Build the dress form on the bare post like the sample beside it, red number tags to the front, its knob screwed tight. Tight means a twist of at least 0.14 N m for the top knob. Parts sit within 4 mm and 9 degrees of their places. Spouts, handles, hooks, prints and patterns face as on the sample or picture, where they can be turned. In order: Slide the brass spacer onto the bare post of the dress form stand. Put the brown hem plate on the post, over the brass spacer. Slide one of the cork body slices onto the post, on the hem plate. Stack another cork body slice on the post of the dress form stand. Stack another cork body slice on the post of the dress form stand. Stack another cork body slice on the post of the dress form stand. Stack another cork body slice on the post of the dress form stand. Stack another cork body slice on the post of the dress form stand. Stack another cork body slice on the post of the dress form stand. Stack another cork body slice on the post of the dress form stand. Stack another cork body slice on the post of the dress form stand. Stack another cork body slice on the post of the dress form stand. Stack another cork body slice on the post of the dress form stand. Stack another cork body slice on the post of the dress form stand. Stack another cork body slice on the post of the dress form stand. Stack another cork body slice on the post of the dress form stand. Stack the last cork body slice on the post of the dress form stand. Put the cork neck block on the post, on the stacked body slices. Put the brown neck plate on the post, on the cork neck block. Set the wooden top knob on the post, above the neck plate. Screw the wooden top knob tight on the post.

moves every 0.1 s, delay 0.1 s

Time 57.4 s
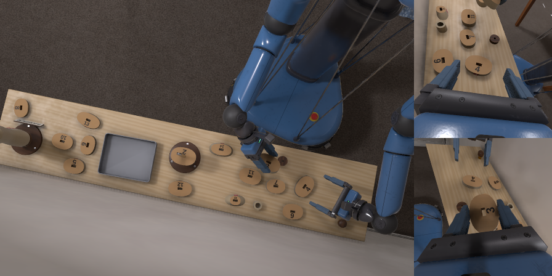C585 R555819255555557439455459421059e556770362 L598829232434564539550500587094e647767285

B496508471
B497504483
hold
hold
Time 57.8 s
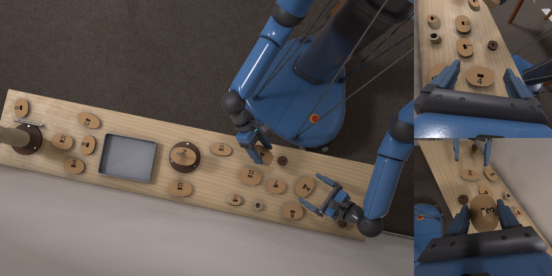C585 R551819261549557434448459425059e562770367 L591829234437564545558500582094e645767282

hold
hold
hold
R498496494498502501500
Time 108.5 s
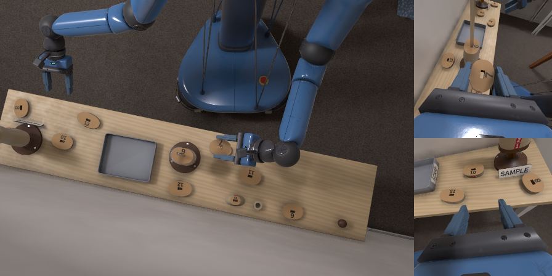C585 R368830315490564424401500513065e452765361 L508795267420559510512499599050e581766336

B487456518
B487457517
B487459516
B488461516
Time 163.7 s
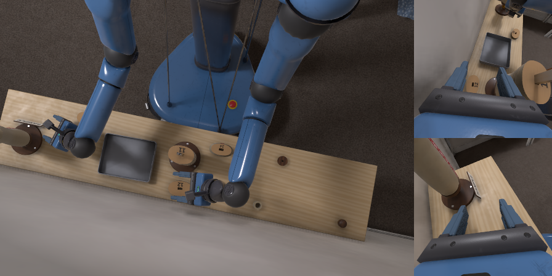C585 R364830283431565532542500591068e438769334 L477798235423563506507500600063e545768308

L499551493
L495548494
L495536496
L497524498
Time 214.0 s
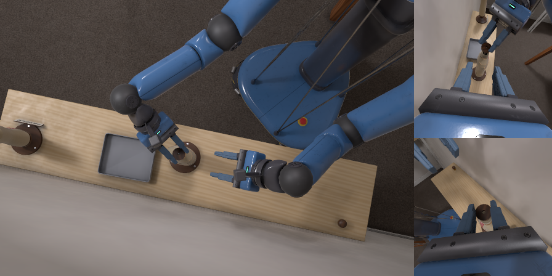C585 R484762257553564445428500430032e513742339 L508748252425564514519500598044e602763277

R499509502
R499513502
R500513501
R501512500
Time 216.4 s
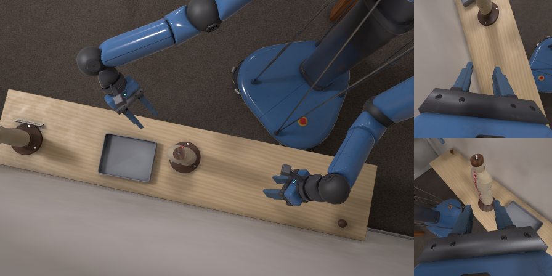C585 R459773283553565445428500430045e500736350 L550784236447585498557537573044e628770292

L537529485493514491500
L537529485494514491500
L537528485495514490500
L537528484494515490500
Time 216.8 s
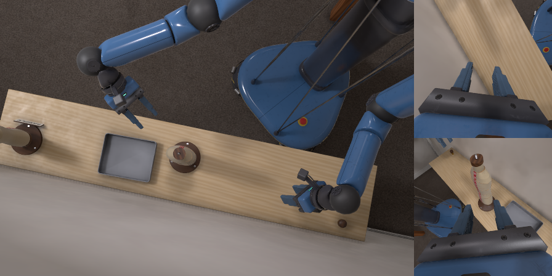C585 R459773283553565445428500430045e500736350 L569799229460592500578534553044e631770295

L537528483494515490500
L537528483495514490500
L536526483495514491500
L537526482494515491500
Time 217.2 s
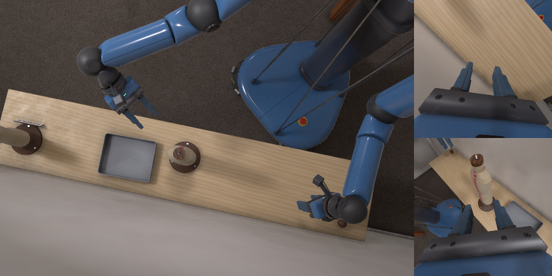C585 R459773283553565445428500430045e500736350 L586811222474597500592525532044e631770295

L538525481494515490500
L539524480495515490500
L540521478497516491500
L540518477498516491500
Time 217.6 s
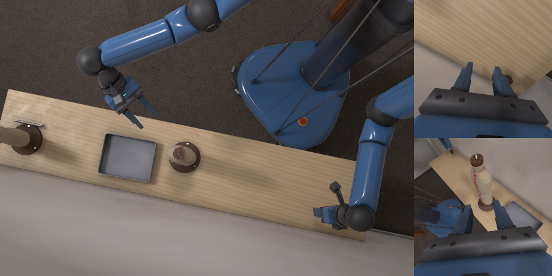C585 R459773283553565445428500430045e500736350 L603823214487599498599513508044e631770293

L540514476498515492500
L538510477500514493500
L530505482501511494500
L520501487501507496500
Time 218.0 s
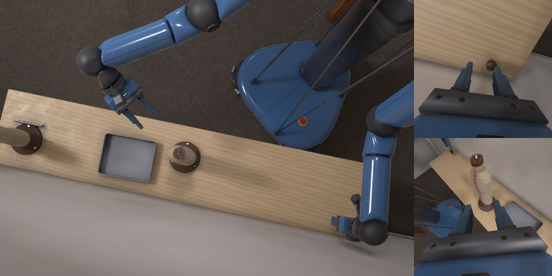C585 R459773283553565445428500430045e500736350 L620828204497600499599502486044e631769285

L510500493500503498500
hold
hold
hold
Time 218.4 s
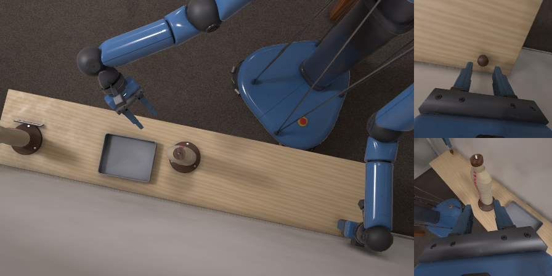C585 R459773283553565445428500430045e500736350 L624829202500600500598500481044e631769281

L500507501
L500514501
L500516501
L500515501
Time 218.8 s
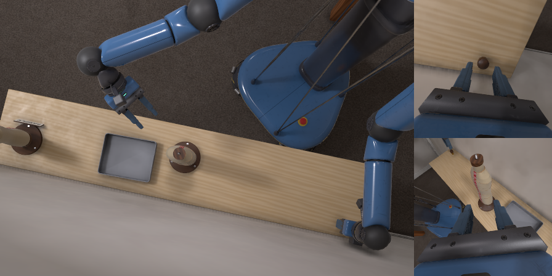C585 R459773283553565445428500430045e500736350 L623833202500600500598500481044e631769282

L500515501
L500514500
L500512500
L501511500
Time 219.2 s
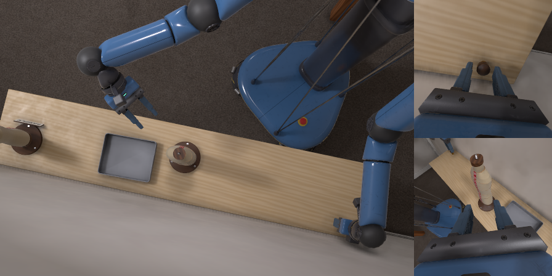C585 R459773283553565445428500430045e500736350 L623838202500600500598500481044e631769281

L501507500
hold
hold
L500499500500500500468
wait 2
L500500500
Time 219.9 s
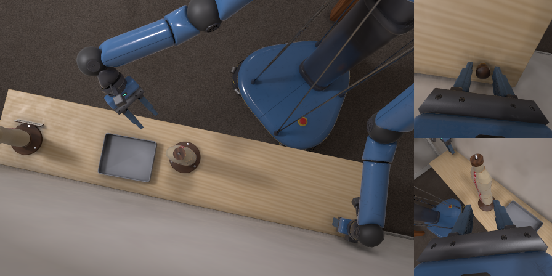C585 R459773283553565445428500430045e500736350 L624842202500600500598500481044e631769281

hold
hold
hold
hold
L499491500
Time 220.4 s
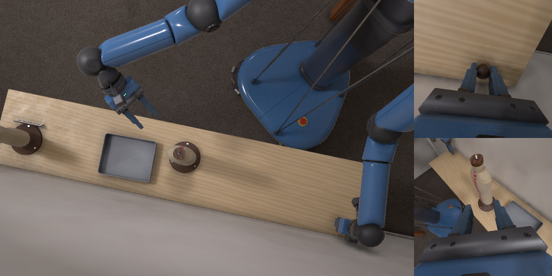C585 R459773283553565445428500430045e500736350 L624842202500600500598500481028e631769281

L497482501
L488476506500497500500
L478472511500493500500
L468472515500489500500
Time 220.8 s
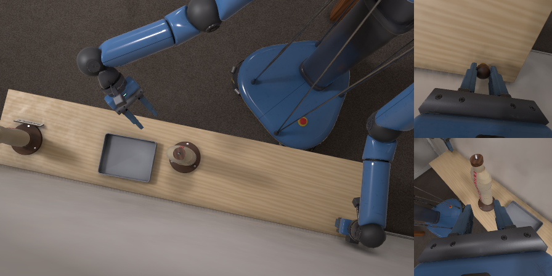C585 R459773283553565445428500430045e500736350 L621835203500600499599500483028e630769283

L461474517501487500500
L458476519501486500500
L457476519500486501500
L457476518500486501500
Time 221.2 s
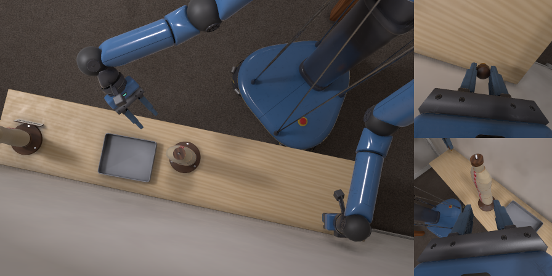C585 R459773283553565445428500430045e500736350 L607824209501600500600499499028e629769286

L458476518501486501500
L459476518501486501500
L462478516500487500500
L471484512500491500500
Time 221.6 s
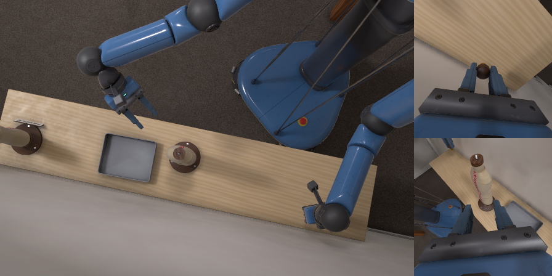C585 R459773283553565445428500430045e500736350 L586813218500600500597500523028e626769286

L481489508501494501500
L491494504
L498498502500499500500
L500500500
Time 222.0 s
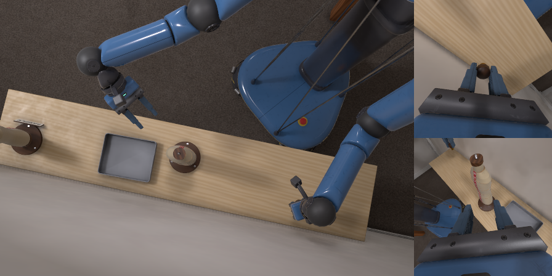C585 R459773283553565445428500430045e500736350 L577807222500600500595500533028e623769284

L500500500
R500499500 L500499500
R500494500e500495500 L500494500e500495500
R500486500e500487500 L500487500e500487500
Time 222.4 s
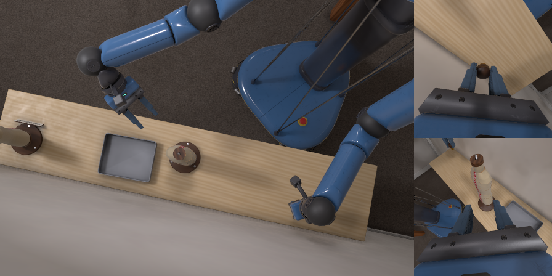C585 R459772283553565445428500430045e500736350 L577807222500600500594500533028e623769284

R501480501e500481501 L500480500e500481500
R501478501e500479501 L501478500e500479500
R501480500e500479500 L501480500e500479500
R500487500e500484500 L500486500e500484500
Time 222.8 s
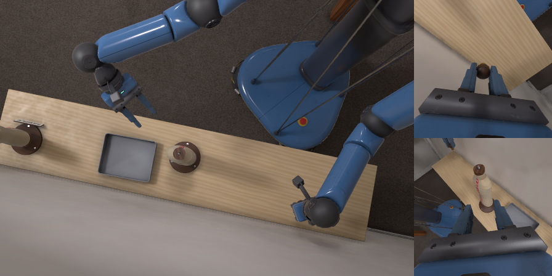C585 R459765283553565445428500430045e500729350 L577800222500600500594500533028e623761284

R500495500
hold
hold
hold
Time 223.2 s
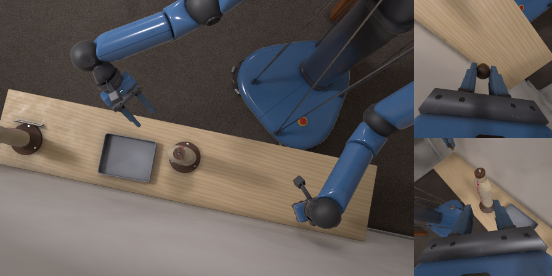C585 R459762283553565445428500430045e500725350 L577796222500600500594500533028e623757284

hold
L493497503500499500500
L483495505500497500500
L471493507500496500500
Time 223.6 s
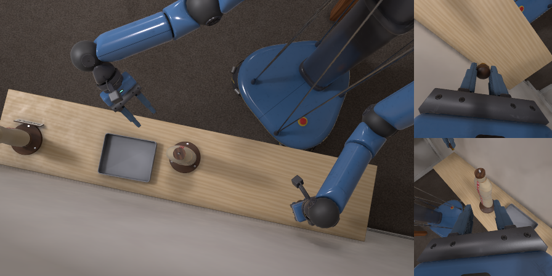C585 R459761283553565445428500430045e500725350 L575796222500600500594500534028e622757284

L461490510500494500500
L454488512500493500500
L452487512500493501500
L451487512501493501500
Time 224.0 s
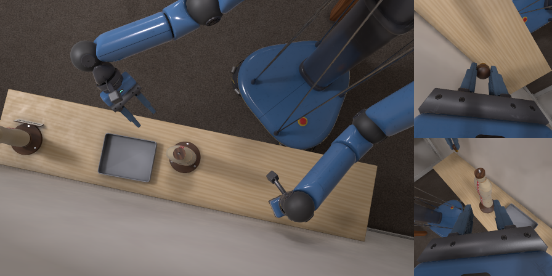C585 R459761283553565445428500430045e500725350 L560792226501600499591500541028e614755280

L452486512501493501500
L452485513500493501500
L452484513500493501500
L453483513500493500500
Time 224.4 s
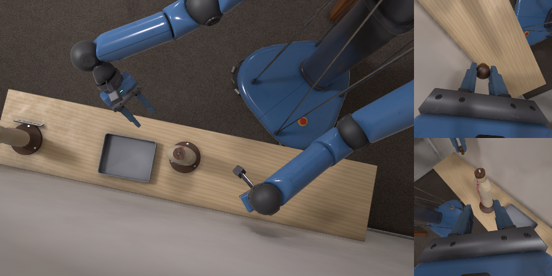C585 R459761283553565445428500430045e500725350 L535785231500600500585500552028e601750275

L454481514500493500500
L456478515500493501500
L457476515500493501500
L458474516500493501500
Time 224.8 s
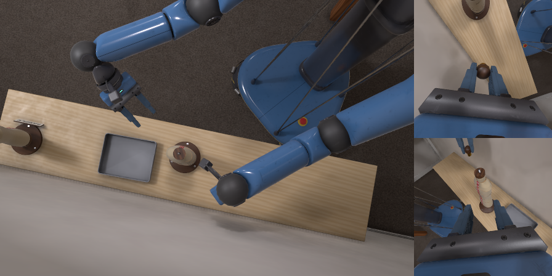C585 R459761283553565445428500430045e500725350 L517778237500600500580500560028e585742272

L459473518500493501500
L460475521500494500500
L462477524500494500500
L465481528500493500500
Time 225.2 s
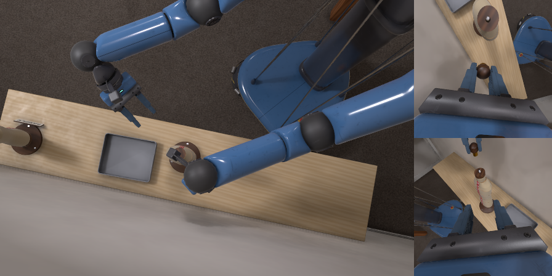C585 R459761283553565445428500430045e500725350 L497766245500600500572500569028e570730272

L469486529500493501500
L478491524500495501500
L487495517
L494498509500499500500
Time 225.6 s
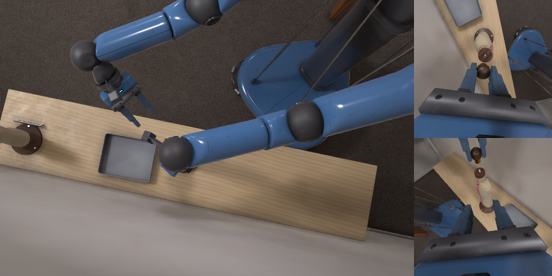C585 R459762283553565445428500430045e500725350 L485761256500600500566500575028e560720277

hold
hold
hold
hold
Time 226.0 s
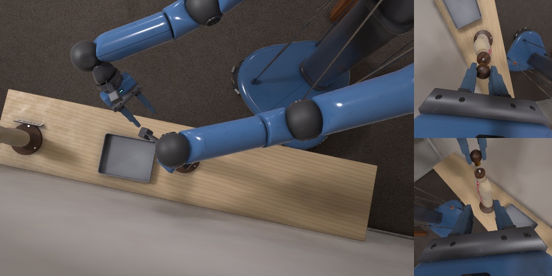C585 R459761283553565445428500430045e500725350 L484760258500600500566500575028e559719278

L498503503
L495506504
L496506503
L498505501
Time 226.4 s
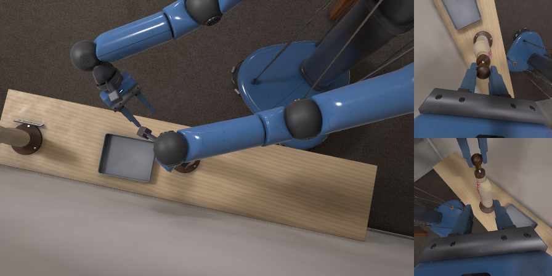C585 R459761283553565445428500430045e500725350 L482762259500600500566500575028e558718278

L500506500
L501505500
L501503500
hold
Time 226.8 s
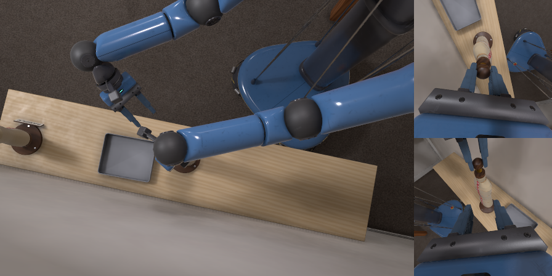C585 R459761283553565445428500430045e500725350 L482764259500600500566500575029e558718278

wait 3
L501500499
hold
hold
L501500499500521500500
L501500499500543500500
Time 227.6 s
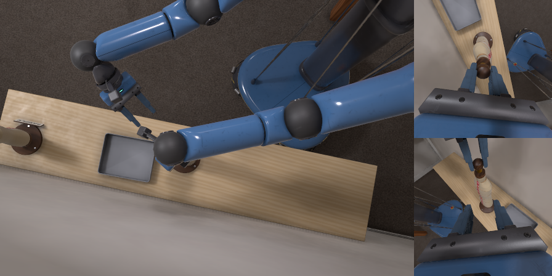C585 R459761283553565445428500430045e500725350 L482764259500600500569500573028e559718278

L501500499500551500500
L501500499500552500500
L501500499500553500500
L501500499500553500500
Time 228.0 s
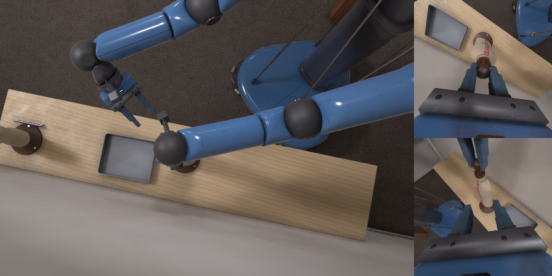C585 R459761283553565445428500430045e500725350 L482765259500600500600500505028e559718278

L501500499500552500500
L501500499500552500500
L501500499500552500500
L501500499500552500500
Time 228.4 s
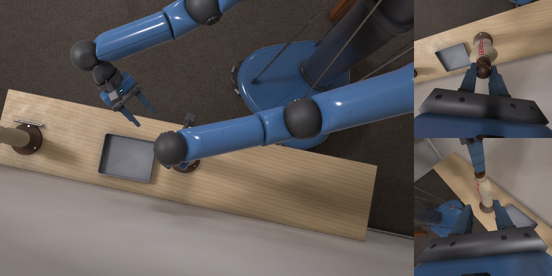C585 R459761283553565445428500430045e500725350 L482765259500600500574500433028e559718278

L501500499500552500500
L501500499500552500500
L502500499500552500500
L502500499500553500500
